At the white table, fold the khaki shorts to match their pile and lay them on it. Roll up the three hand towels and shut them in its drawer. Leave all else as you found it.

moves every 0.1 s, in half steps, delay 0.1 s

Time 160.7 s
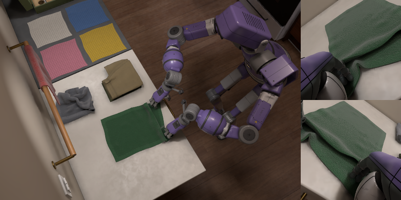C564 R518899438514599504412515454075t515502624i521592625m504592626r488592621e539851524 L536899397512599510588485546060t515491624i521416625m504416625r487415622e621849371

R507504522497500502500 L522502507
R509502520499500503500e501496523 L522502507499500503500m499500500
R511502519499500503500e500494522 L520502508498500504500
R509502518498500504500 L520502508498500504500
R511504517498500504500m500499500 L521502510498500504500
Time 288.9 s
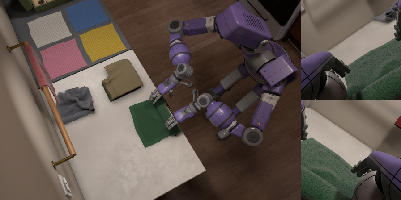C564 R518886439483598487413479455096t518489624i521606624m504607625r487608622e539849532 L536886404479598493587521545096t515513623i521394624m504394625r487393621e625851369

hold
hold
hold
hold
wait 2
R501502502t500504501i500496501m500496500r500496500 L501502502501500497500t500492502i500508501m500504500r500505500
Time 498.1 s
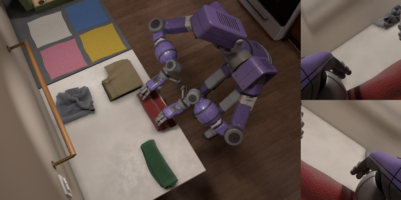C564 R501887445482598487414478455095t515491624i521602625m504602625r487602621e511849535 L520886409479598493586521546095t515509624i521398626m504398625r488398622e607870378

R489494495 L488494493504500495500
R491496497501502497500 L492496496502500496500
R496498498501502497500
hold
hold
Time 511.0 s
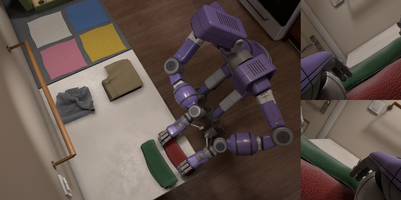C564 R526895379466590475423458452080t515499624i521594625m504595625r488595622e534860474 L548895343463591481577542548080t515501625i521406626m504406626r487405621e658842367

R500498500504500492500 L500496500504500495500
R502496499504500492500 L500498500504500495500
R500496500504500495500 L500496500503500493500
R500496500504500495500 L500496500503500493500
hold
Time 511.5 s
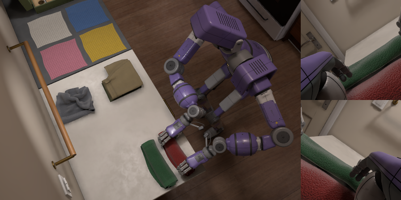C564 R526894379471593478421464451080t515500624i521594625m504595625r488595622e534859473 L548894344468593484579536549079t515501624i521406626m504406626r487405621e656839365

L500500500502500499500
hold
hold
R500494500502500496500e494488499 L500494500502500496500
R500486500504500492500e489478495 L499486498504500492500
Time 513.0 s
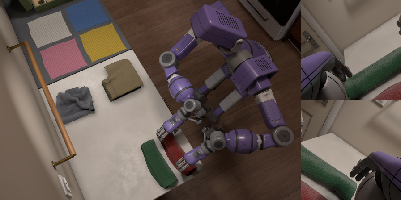C564 R525878381481597485418476449080t515500624i521594625m504595625r488595622e526842471 L546878345478597490582524551079t515501624i521406626m504406626r487405621e653834363

hold
hold
R492492513t500507500i500494500m500494500r500495500e485484510 L492492510t500494500i500505500m500505500r500506500
R482482527t500513500i500488500m500489500r500489500e471470522 L482482524500502500500t500488500i500511500m500511500r500511500
R471472539t500513500i500487500m500488500r500489500e465472533 L471472536t500487500i500511500m500512500r500512500
R464466551500502500500t500512500i500487500m500488500r500489500e461478546 L464466546t500488500i500511500m500512500r500512500
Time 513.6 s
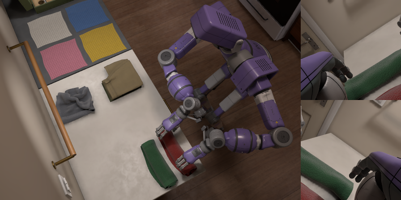C564 R522876384481597485418475449063t515508624i521586625m504587625r488587622e521837476 L544876349478597490583524551064t515493624i521414626m504414626r487413621e649838363

R457466558t500501500i500499500m500499500e460484556 L456466553500502500500t500500501i500503500m500503500r500506500
R453470563500502500500t501511500i500494500m500498500r500494500e460486563 L453470556t501490499i500506499m500503499r500505500
R450478565t500499500i500498500m500498500r500498500e464490568 L453480556500502500500t500500499i500502500m500503500r500502500
R450490565502502499500t500503500i500495500m500495500r500496500 L451490557t500497500i500505500m500505500r500504500
R448494566t499501500m500495500 L449492556500502500500t500496500m500501500
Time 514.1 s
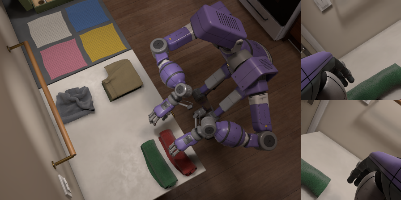C564 R510868401480597484417475450045t515518624i521576625m504579625r488578622e511834493 L532868363478597491584524549046t515483624i521422625m504423625r487423622e632850363

R447498564502502499500t500507499i500496499m500499499 L449496556t501477496i499512498m500505498r500502500
R445498566500504500500t502523495i499487498m500495499 L449498556502502499500t500499500i500501500m500501500
R445496566t500504500i500498500m500498500 L447498555502504499500t499504500e426516516
R444498567501502497500t499494501i500504501 L446498553t499510502m500499501e427510517
R442498565502502496500m500501501 L446498553500502500500
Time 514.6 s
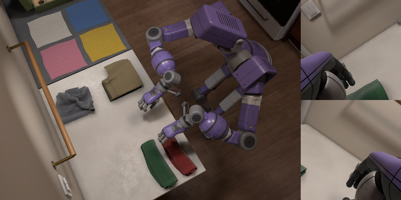C564 R496867419481597485416476452026t516530623i521568625m504574625r488575622e506835513 L518867378478597492585523548037t515478624i521427625m504425625r487425622e612856368

R442498565502504499500t500493501 L445498554501502497500
R441498563502504499500 L445498551501504497500
R449498556 L452498544
R456500546501502497500 L460498537502502499500
R469500533 L471500524
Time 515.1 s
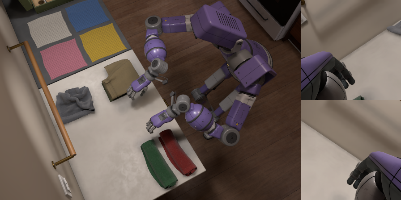C564 R481867435482598487414478454040t515520624i521574625m504575625r488575622e506834530 L504867392480598493586521546040t515480625i521426625m504425625r487425622e594858375

R477500523502502499500e501490523 L480500516
R489500512 L489502509
hold
hold
hold
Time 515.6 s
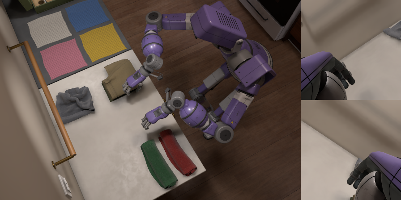C564 R477867439483598488413479454040t515520624i521574625m504575625r488575622e506833533 L500867395480598494587521546040t515480625i521426625m504425625r487425622e591858377

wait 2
B501498500
B504493500
B507488500
B511484500
B514479500
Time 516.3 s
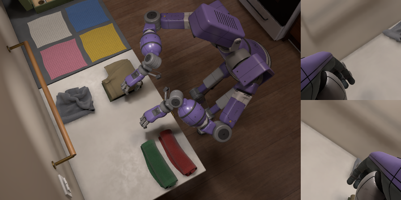C564 R473866442483598488413479454040t515520624i521574625m504575625r488575622e502833535 L496867398480598494586521546040t515480625i521426625m504425625r487425622e587858380

B516476500
B518472501
B520469501
B521466500
B522465500
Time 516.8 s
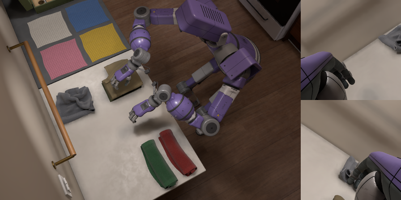C564 R457867451483598488414479454040t515520624i521574625m504575625r488575622e486833544 L480867406480598494586521546040t515480625i521426625m504425625r487425622e571858389

B524463500
B524463501
B524462501
B524463500
B523464500
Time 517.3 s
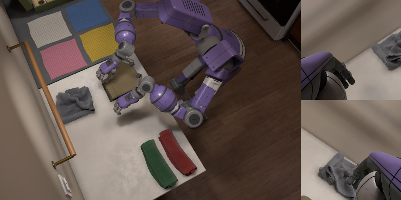C564 R436867463483598487414479454040t515520624i521574625m504575625r488575622e465833556 L459867418480598494586520546040t515480625i521426625m504425625r487425622e550858401

B522466500
B520468501
B519471500
B517474500
B514478500
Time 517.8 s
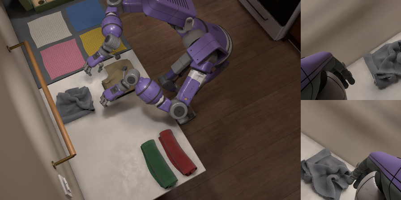C564 R417867473483598487414479454040t515520624i521574625m504575625r488575622e447833565 L440867429480598494586520546040t515480625i521426625m504425625r487425622e533858410

B511483501
B508487500
B505492500
B503496500
hold
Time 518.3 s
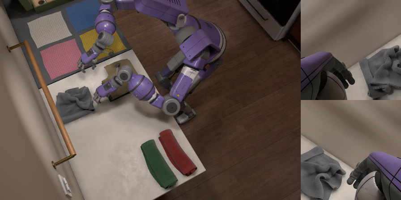C564 R412867476483598487414479454040t515520624i521574625m504575625r488575622e441833569 L435867432480598494586520546040t515480625i521426625m504425625r487425622e527858414

hold
hold
hold
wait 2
B501501500
B504507500
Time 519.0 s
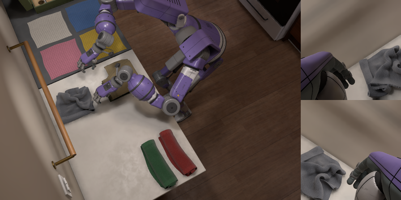C564 R412867476483598487414479454040t515520624i521574625m504575625r488575622e441833569 L436867431480598494586521546040t515480625i521426625m504425625r487425622e527858414

B508515500
B512523500
B515528500
B515528500
B514526500
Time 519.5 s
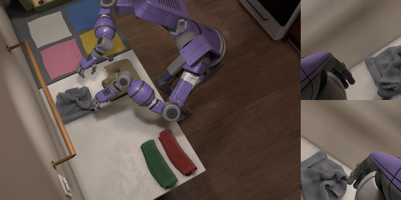C564 R412867464483598488414479454040t515520624i521574625m504575625r488575622e441833556 L436867419480598494586520546040t515480625i521426625m504425625r487425622e527858400

B511520500
B506511500
hold
hold
hold
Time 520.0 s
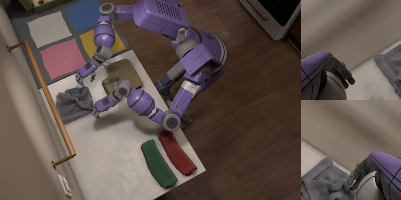C564 R412867455483598488414479454040t515520624i521574625m504575625r488575622e441833549 L435867411480598494586520546040t515480625i521426625m504425625r487425622e527858394

hold
hold
hold
hold
R497502502500506500500t500501500i500499500m500499500r500499500 L502500499
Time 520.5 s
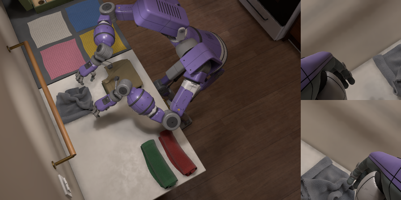C564 R412867456483598488413479455040t515520624i521574625m504575625r488575622e441833549 L435867411480598494586521546040t515480625i521426625m504425625r487425622e527858394

R493504504502512499500
R490506507501516497500m500499500 L503498498498500501500
R489506509501520497500 L505498497
R488508511501526497500 L507498496498500504500
R487508509501526497500 L507498493
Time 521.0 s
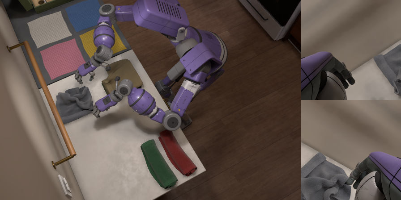C564 R409868458483598491406482471038t515520624i521573625m504574625r488574622e441834546 L437866411478597492586523546040t515480625i521426625m504425625r487425622e528858393

R485510510501528497500 L507498493498500504500
R485510510501528497500 L507496496498502504500
R487510509501526497500 L507496496498502504500
R487512509499528496500e499498477 L509496496498500504500
R487512509499528496500 L509498496498500504500
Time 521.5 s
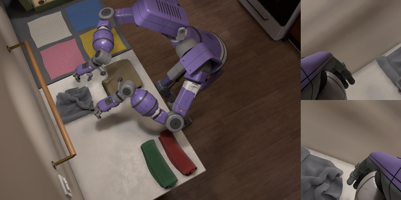C564 R406871461485599495401485494038t515520624i521573625m504574625r488574622e440835540 L438865409475596491585526545040t515480625i521426625m504425625r487425622e531859392

R487510509501526497500 L508498494498500504500
R487512506502526496500 L508498494497500507500
R487512506499528496500 L509496496497500507500
R488512503499528496500 L511496495496500505500
R488510503501526497500 L511496495496500505500
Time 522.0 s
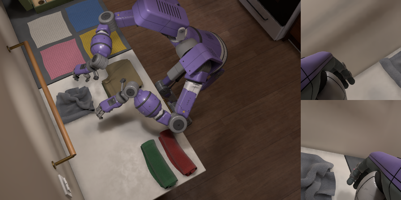C564 R402874463488599498403489519038t515520624i521573625m504574625r488574622e441837534 L441865408470595488584532544040t515480625i521426625m504425625r487425622e535860390

R488510503501528497500 L510496493497500507500
R488512503499530496500 L510496493497500507500
R488512503499530496500 L509498496497500507500
R487510502498532497500 L511498498497500507500
R486508500498534497500 L512496497496500508500
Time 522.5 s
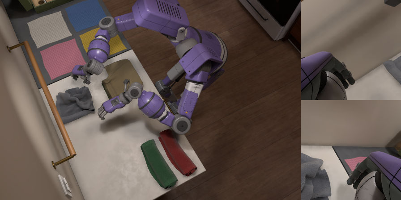C564 R399877464492600500413493549038t515520624i521573625m504574625r488574622e442838525 L444863406464592485581539543040t515480625i521426625m504425625r487425622e540861389

R486510500498536497500e506494462 L514496496496500508500
R487510502497536495500 L514498496496500508500
R487510502497534495500 L513496494496500508500
R487510502499532496500 L514496496495500511500
R488512501499530496500 L516496494495500511500
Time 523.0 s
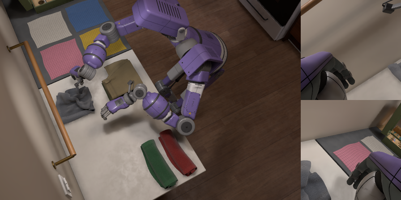C564 R395880464497600500430497572038t515520624i521573625m504574625r488574622e444837515 L447862405457588481578547541040t515480625i521426625m504425625r487425622e547862388

R490514499498526497500 L516496494494500509500
R493518500499520498500 L514494496494500509500
R494522499499514498500 L515494497497500509500
R496524501497510499500 L515494497497500509500
R497528499 L514494496496500508500
